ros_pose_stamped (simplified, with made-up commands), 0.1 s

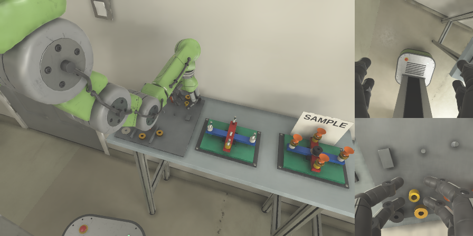R 550 -358 39, 0 0 -100, 35 94 0, 30, tips 18 -23 146, 18 23 147, -18 23 147, -18 -23 147. L 416 94 168, 0 0 -100, 17 -98 0, 126, tips 18 74 147, 18 -74 147, -18 -74 147, -18 74 147. Base. Camera -157 -431 721, 67 10 -74, 15 -99 0
right_pose: {position: {x: 0.5502, y: -0.3579, z: 0.0392}, orientation: {x: -0.178, y: -0.984, z: -0.002, w: 0.001}}
right_gripper: {position: 0.0296}
right_thumb: {thumb_x: 0.0184, thumb_y: -0.0225, thumb_z: 0.1464}
right_index: {index_x: 0.0184, index_y: 0.0231, index_z: 0.1469}
right_middle: {middle_x: -0.0184, middle_y: 0.0230, middle_z: 0.1469}
right_ring: {ring_x: -0.0184, ring_y: -0.0229, ring_z: 0.1468}
left_pose: {position: {x: 0.4158, y: 0.0941, z: 0.1682}, orientation: {x: -0.996, y: -0.087, z: 0.001, w: 0.001}}
left_gripper: {position: 0.1261}
left_thumb: {thumb_x: 0.0184, thumb_y: 0.0740, thumb_z: 0.1466}
left_index: {index_x: 0.0184, index_y: -0.0741, index_z: 0.1465}
left_middle: {middle_x: -0.0184, middle_y: -0.0741, middle_z: 0.1465}
left_ring: {ring_x: -0.0184, ring_y: 0.0741, ring_z: 0.1465}
base: {forward: 0.0000, left: 0.0000, turn_left: 0.000}

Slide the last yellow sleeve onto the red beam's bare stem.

right_pose: {position: {x: 0.5503, y: -0.3581, z: 0.0254}, orientation: {x: -0.178, y: -0.984, z: -0.002, w: -0.002}}
right_gripper: {position: 0.0192}
right_thumb: {thumb_x: 0.0184, thumb_y: -0.0176, thumb_z: 0.1464}
right_index: {index_x: 0.0184, index_y: 0.0171, index_z: 0.1469}
right_middle: {middle_x: -0.0184, middle_y: 0.0170, middle_z: 0.1469}
right_ring: {ring_x: -0.0184, ring_y: -0.0178, ring_z: 0.1468}
left_pose: {position: {x: 0.4156, y: 0.0938, z: 0.1682}, orientation: {x: -0.996, y: -0.087, z: 0.001, w: 0.001}}
